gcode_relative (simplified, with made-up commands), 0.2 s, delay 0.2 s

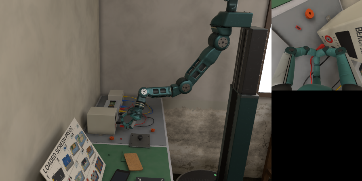R 635 162 44, 59 1 -81, 38 -89 26, 1, tips 0 -10 137, 5 3 134, -9 5 137. Base. Camera 489 1625 791, 5 -94 -33, -100 -6 3

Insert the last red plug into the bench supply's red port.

G91 G1 X6.4 Y-0.2 Z0.0 A0.0 B0.0 C0.0 S0.0
